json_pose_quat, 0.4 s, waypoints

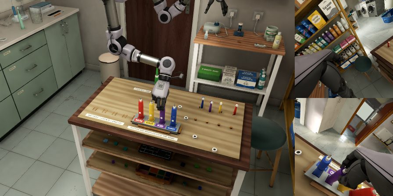R 390 -379 145, 0 0 -100, -2 -100 0, 18, tips 14 30 124, 22 64 125, 5 63 125, -12 43 56, -28 40 50. L 520 279 461, 0 0 -100, -100 0 0, 96, tips 15 12 123, 26 -105 124, 5 -106 125, -16 -106 122, -40 -102 103. Base. Camera 679 -1402 953, -28 77 -58, 94 35 0
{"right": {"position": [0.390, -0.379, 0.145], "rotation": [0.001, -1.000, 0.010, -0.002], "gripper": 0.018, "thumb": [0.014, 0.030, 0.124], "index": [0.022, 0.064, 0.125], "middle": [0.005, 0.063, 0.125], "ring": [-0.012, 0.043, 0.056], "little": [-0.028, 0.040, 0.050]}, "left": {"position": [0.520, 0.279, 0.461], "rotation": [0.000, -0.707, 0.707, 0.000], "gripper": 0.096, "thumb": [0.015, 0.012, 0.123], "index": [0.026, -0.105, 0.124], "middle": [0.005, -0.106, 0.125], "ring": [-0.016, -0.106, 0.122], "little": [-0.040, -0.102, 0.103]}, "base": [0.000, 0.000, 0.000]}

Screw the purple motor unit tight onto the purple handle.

{"right": {"position": [0.390, -0.380, 0.145], "rotation": [0.000, -0.975, 0.224, -0.002], "gripper": 0.003, "thumb": [0.017, 0.048, 0.118], "index": [0.021, 0.055, 0.122], "middle": [0.005, 0.055, 0.122], "little": [-0.027, 0.040, 0.051]}, "left": {"position": [0.520, 0.278, 0.461]}}
